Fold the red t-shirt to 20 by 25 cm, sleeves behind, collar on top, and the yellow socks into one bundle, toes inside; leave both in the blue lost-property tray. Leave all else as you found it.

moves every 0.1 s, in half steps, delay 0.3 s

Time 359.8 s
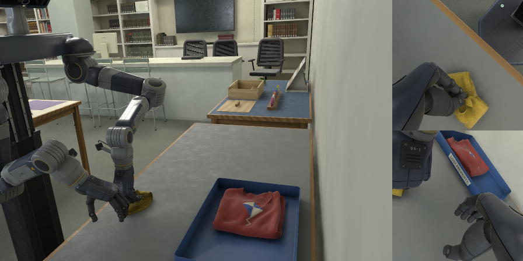C518 R429621443500600500598500520060t515510625i521584626m504584625r488584622l472587609e342606464 L435634491529579554538439570000t514456624i522450626m505446626r487453622l472451609e452556552

hold
L498500502
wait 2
L495498497502504500500
L492500493504510497500
L490500492504512497500
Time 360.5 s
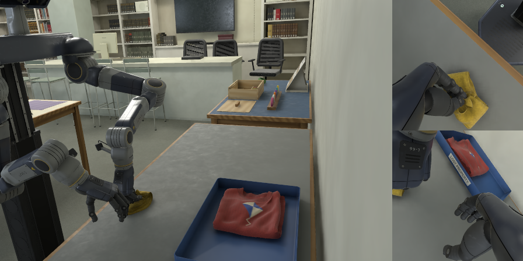C518 R429621443500600500598500520060t515510625i521584626m504584625r488584622l472587609e342606464 L435634491529579554538439570000t514456624i522450626m505446626r487453622l472451609e452556552

L490500492504510497500
L488500492505510497500e497494474
L491500494505510497500e497492474
L491500494504510497500e497492478
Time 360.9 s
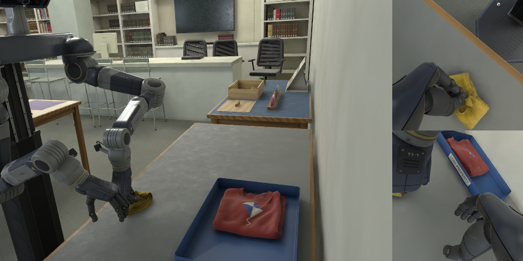C518 R429621443500600500598500520060t515510625i521584626m504584625r488584622l472587609e342606464 L434634490532578554540437567000t514456624i522450626m505446626r487453622l472451609e452556549

L491500494502510498500e496498482
L493500495502506498500
hold
hold
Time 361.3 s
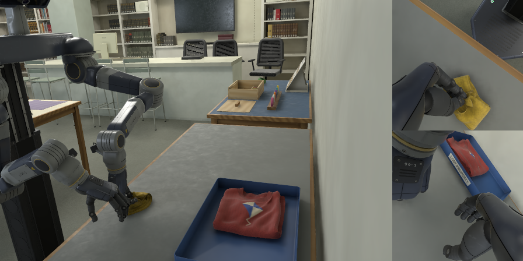C518 R429622443500600500598500520060t515510625i521584626m504584625r488584622l472587609e342606464 L432635488539575553544434561000t514456624i522450626m505446626r487453622l472451609e451554543

hold
L496496501t505472486i497517492m499510495r500498500l500498500
L496494499t503489494i498502498m499501497r500490501l500494500
L495494497t502509500i499490500m499491499r500486500l499485501
L495494497t502517501i499486500m500489499r500484500l499483501
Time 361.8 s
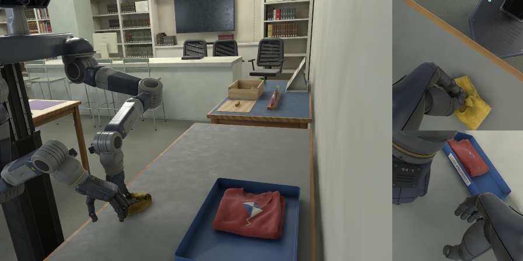C518 R429621443500600500598500520060t515510625i521584626m504584625r488584622l472587609e342606464 L431635487541574553545433559000t514456624i522450626m505446626r487453622l472451609e450554542

Lt503519502i500483500m500489500l500490500
Lt501512501i500491499m500494500r500493500l501494499
L498498502t500504500i500498499m500498500l501497499
Lt500499500i500502500m500501500
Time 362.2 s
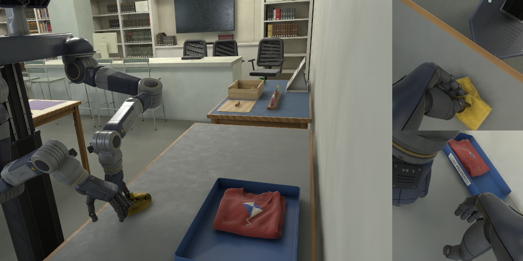C518 R429621443500600500598500520060t515510625i521584626m504584625r488584622l472587609e342606464 L430634486541574553545433559007t515462623i521441626m504439625r487440622l472438610e450554541

Ll500498500
hold
hold
hold
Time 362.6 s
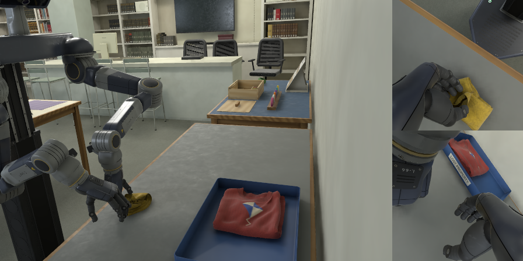C518 R429621443500600500598500520060t515510625i521584626m504584625r488584622l472587609e342606464 L430633486541574553545433559025t515473624i521433625m504433625r487433622l473432609e450554541

L498492498496500503500
L495482497493498506500
L496474499489496508500
L496470501486496509500
L501470506482494512500
L506472509480492512500
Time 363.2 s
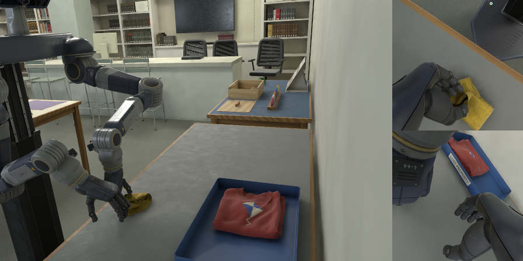C518 R429622443500600500598500520060t515510625i521584626m504584625r488584622l472587609e342606464 L430632486539576551546436561023t515473625i521434626m504434625r487433622l472431609e451553543

L510476516480492512500
L510478520480490514500e504502571
L513482522480490514500
L515484523480492512500
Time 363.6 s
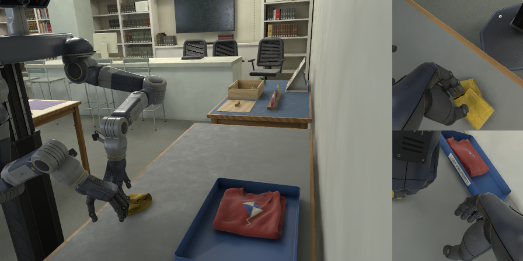C518 R429621443500600500598500520060t515510625i521584626m504584625r488584622l472587609e342606464 L430626486530585543548448571023t515473625i521434626m504434625r487433622l472431609e453553553

L514488526480490512500
L514494526480490512500
L512498526480488510500
L512498526479486508500
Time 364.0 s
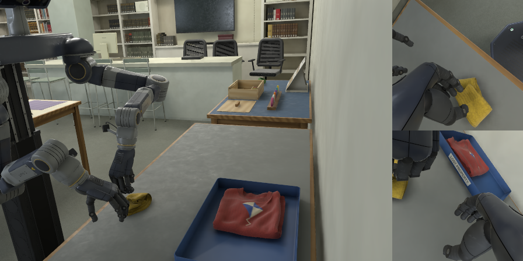C518 R429621443500600500598500520060t515510625i521584626m504584625r488584622l472587609e343606464 L433622490519593530547464581023t515473625i521434626m504434625r487433622l472431609e453555569

L512498526479486508500
L512500526482488510500
L512500526483488508500
L509500525485490507500
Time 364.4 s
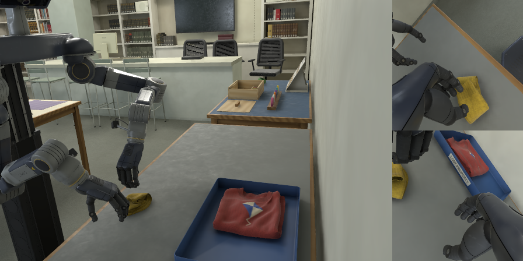C518 R429621443500600500598500520060t515510625i521584626m504584625r488584622l472587609e343606464 L436621495509598516542481589023t515473625i521434626m504434625r487433622l472431609e447560586

L508500519489492504500
L504500511493494504500e482504522
L501498506
hold
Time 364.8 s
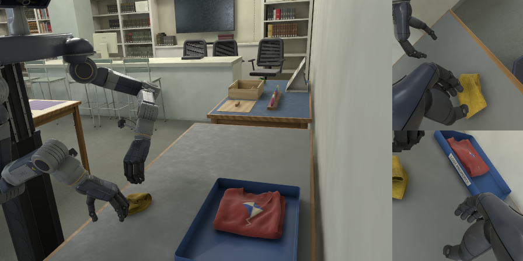C518 R429621443500600500598500520060t515510625i521584626m504584625r488584622l472587609e343606464 L438621500502600503534496594023t515473625i521434626m504434625r487433622l472431609e438565598

L498500500500500500500
hold
R498498502t500495500i500505500m500505500r500505500l501501500 L498498502
R500498508500504498500t500487500i500513500m500513500r500513500l501508498 L500496508500496500500
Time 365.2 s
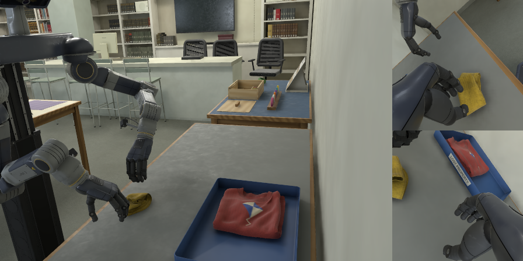C518 R429621443500600500598500520060t515510625i521584626m504584625r488584622l472587609e343606464 L439621502500600500532500595023t515473625i521434626m504434625r487433622l472431609e436566601

R501496514500508498500t500481499i500519499m500520500r500519500l500513495 L503494516500492500500
R501496524500514500500l500511495 L505492525500486500500
R505494534500518500500l499508496 L507488535500482500500
R505496542500522500500 L511486545500478500500
R505496546500526500500r500501500 L514484550500476500500
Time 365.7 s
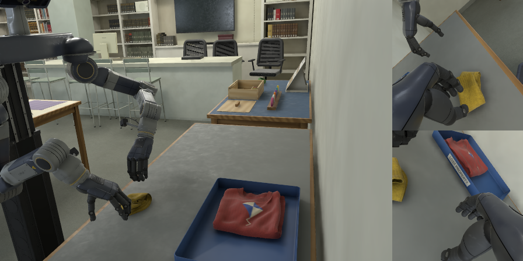C518 R429621444501600500598499518077t515501625i521593626m504592626r487593622l473592608e341606464 L439621503500600500530500595023t515473625i521434626m504434625r487433622l472431609e434566603

R506496548500526500500 L514484550500474500500e460484545
R508498549500526500500 L514486550502474500500
R508498549500526500500 L514488550502474500500
R506498550500526500500 L514486550500474500500
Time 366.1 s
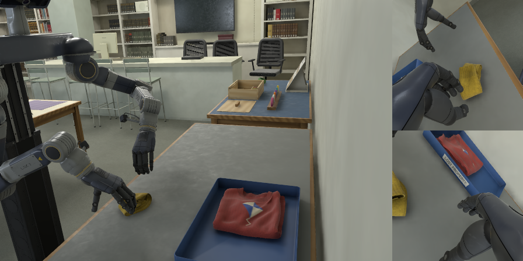C518 R430620453500600500600500500096t515490624i521604625m504605626r487604622l472601604e337605461 L442618513500600499513501599023t515473625i521434626m504434625r487433622l472431609e426565612

R506500550500526500500 L514486550500474500500
R506500550500526500500 L515488552500476500500
R507502554500524500500 L517488554500478500500
R508504560500524500500 L518488556502478500500
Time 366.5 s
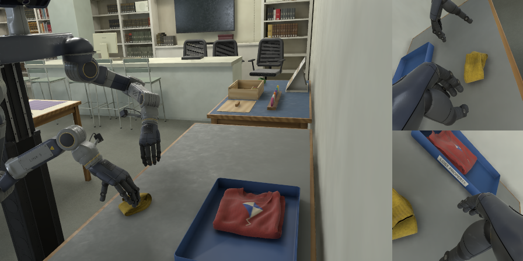C518 R432620464500600499598500481096t515490624i521604625m504605626r487605622l472602604e338605459 L446615524500600499493501600023t515473625i521434626m504434625r487433622l472431609e416562621

R509508563502524500500 L518488559502480500500e456480523
R509512563502524500500 L518488559500480500500e455480522
R507516556500524500500 L517488554500480500500
R505520544500524500500 L514490548500480500500
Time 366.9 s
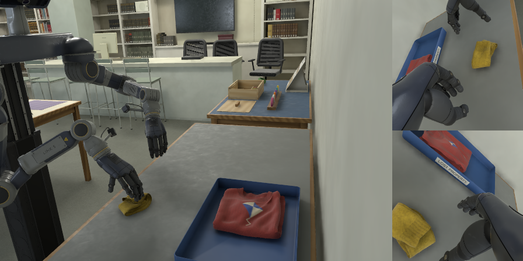C518 R434621476500600499593500462096t515490624i521604625m504605626r487605622l472602604e345606461 L450613536500600500475500597023t515473625i521434626m504434625r487433622l472431609e405560627

R502522528500520500500 L510494537500482500500
R499526515500514502500 L508498527502484500500
R499536504502508502500 L504498520502490500500
R498546500 L503498514500494500500
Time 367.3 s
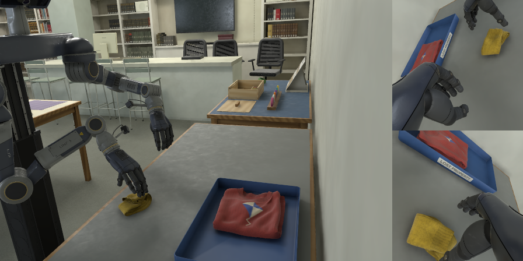C518 R436624488500600500584500446096t515490624i521604625m504605626r487605622l472602604e352606466 L454610548500600499461501592023t515473625i521434626m504434625r487433622l472431609e395557631

R498550498 L502498510500494500500
R498548500 L501498506
R498538498 L499498504500498500500
R498526498 L498500502500498500500
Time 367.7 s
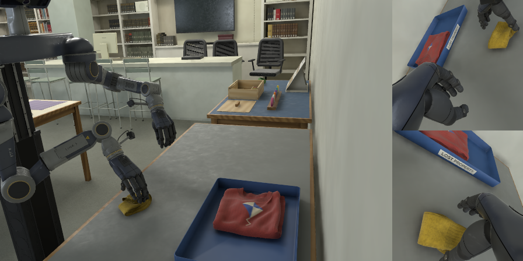C518 R437632491499600500580501440096t515490624i521604625m504605626r487605622l472602604e353606466 L456610553500600500453500588023t515473625i521434626m504434625r487433622l472431609e391556632

R498514498
hold
hold
hold
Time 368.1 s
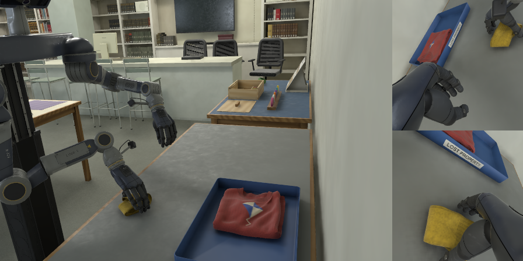C518 R437641491499600500580501440096t515490624i521604625m504605626r487605622l472602604e351606464 L456610554500600500451500587023t515473625i521434626m504434625r487433622l472431609e390556632

hold
L497498496
hold
L497498496
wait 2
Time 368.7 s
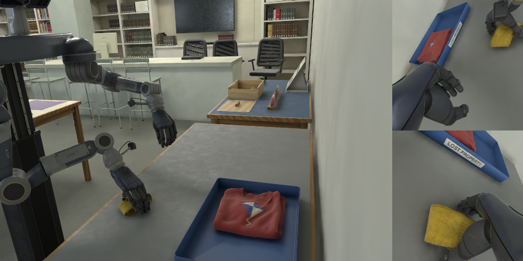C518 R437641491499600500580501440096t515490624i521604625m504605626r487605622l472602604e350606464 L456610554500600500451500587023t515473625i521434626m504434625r487433622l472431609e390556632

hold
Rt500510501i500489501m500492500r500492500l500493503
Rt500514501i500486501m500489500r500489500l500490505
R498500500i500487500m500489500r500489500l500489504
Rt500509500i500490500m500489500r500489500l500488502
Rt500510500i500489500m500488500r500489500l500488501
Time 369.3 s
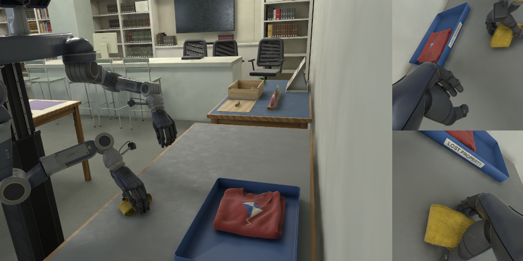C518 R437641491499600500580501440096t515492624i521601625m504603626r487603622l472600605e350606464 L456610554500600500451500587023t515473625i521434626m504434625r487433622l472431609e390556632

Rt500511500i500489500m500488500r500489500l500488500
Rt500510500i500489500m500488500r500488500l500489500
Rt500509500i500488500m500488500r500488500l500489500
Rt500509500i500487500m500487500r500488500l500495500
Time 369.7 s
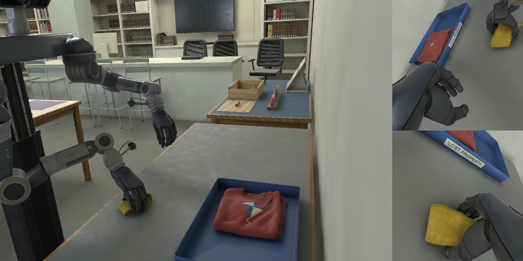C518 R437642491499600500580501440060t515509625i521582626m504586626r488586622l472581609e350606464 L456610554500600500451500587023t515473625i521434626m504434625r487433622l472431609e390556632

Rt500510500i500494500m500488500r500488500l500495500
Rt500511500i500494500m500494500r500494500l500497500
Rt500506500m500496500r500495500
Rt500502499r500495500l500496500
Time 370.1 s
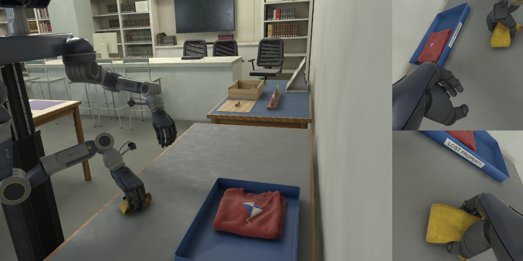C518 R437642491499600500580501440035t515520625i521568626m504571626r488571622l472570609e350606464 L456610554500600500451500587023t515473625i521434626m504434625r487433622l472431609e390556632

Rt501512497i500492498m500494499r500491500l500492500
Rt502521493i499488496m500492497
R498500498t501515496i500491497m500494498
Rt501505498i500497499r500497499l501497500
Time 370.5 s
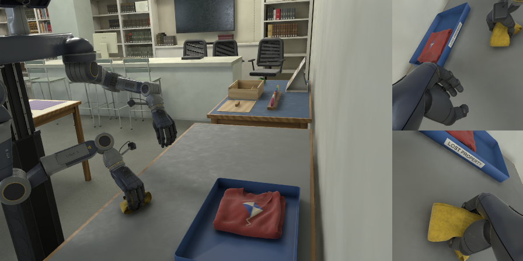C518 R437642491499600500580501440023t515527625i521564626m504565626r487564622l472566609e350606464 L456610554500600500451500587023t515473625i521434626m504434625r487433622l472431609e390556632

Rt501500500i500499500m500500501
Rt500499501
Rt500498501i500500501r500499500
Rr500498500l500499500
Rt500499500i500499500m500499500l500498500
Rr500498500
Rt500499501
hold
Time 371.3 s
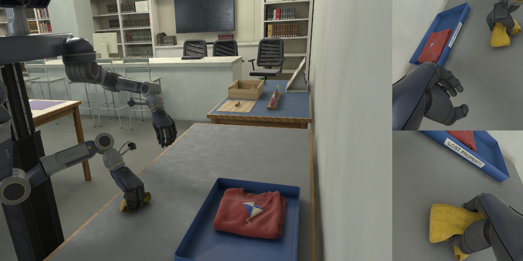C518 R437642491499600500580501440011t515534623i521560625m504560625r487556621l473558609e350606464 L456610554500600500451500587023t515473625i521434626m504434625r487433622l472431609e390556632

hold
Rr500499500l500499500
Ri500499500m500499500
hold
Rr500499500
Rl500499500
hold
Rr500499500
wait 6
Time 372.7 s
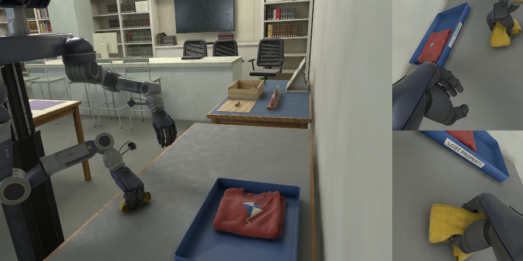C518 R437642491499600500580501440011t515533624i521559625m504559625r487553622l473554609e350606464 L456610554500600500451500587023t515473625i521434626m504434625r487433622l472431609e390556632

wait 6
R500496498
R500490498
R500482498
R500474498t500501500
R501470496
R503470493500498498500m500499500
R506470491i500498500
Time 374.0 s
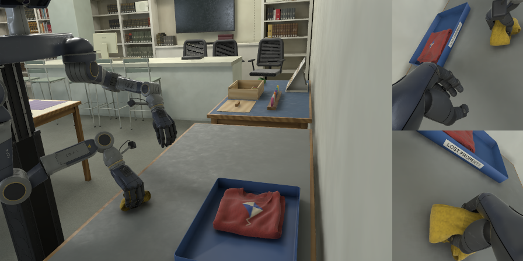C518 R437640490499600500580501440012t515532625i521559625m504558625r487553622l473554609e351606464 L456610554500600500451500587023t515473625i521434626m504434625r487433622l472431609e390556632

R510470488500496500500e507498515
R511474485r500499500
R510480488t500502500m500499500l500499500 L498498498
R508484488500498500500
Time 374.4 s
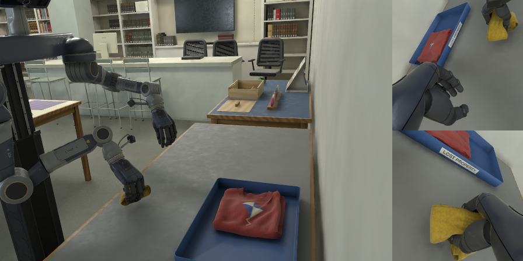C518 R438633489500600500581500441012t515532625i521559625m504558625r487553622l473554609e352606465 L456610554500600500451500587023t515473625i521434626m504434625r487433622l472431609e390556632

R504488491
Ri500498500m500499500r500499500l500499500
R500498498t500502499
Rm500498500r500498500
